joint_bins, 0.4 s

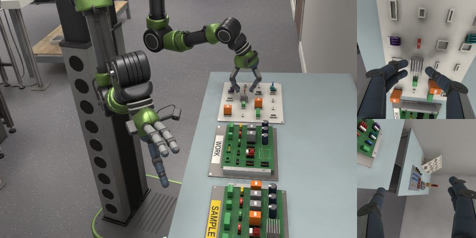R joints 44 6 129 1 -109 -1, 460 -582 257, 67 -62 -41, 30 -28 91, 126, tips 0 -75 146, 12 74 147, -12 74 147. L joints -12 -12 122 -13 -74 -154, 430 155 51, -3 -8 -100, 98 22 -4, 35, tips 0 27 145, 12 -25 146, -12 -25 146. Torso joints 693. Base. Camera 775 -1138 787, -37 75 -54, 91 40 -8

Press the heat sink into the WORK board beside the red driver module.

128 128 128 128 128 128 255 128 128 128 128 128 128 128 128 128 128 128 128 129 128 128 71 128 128 128 128 128 128 128 128 128 128 128 128 128
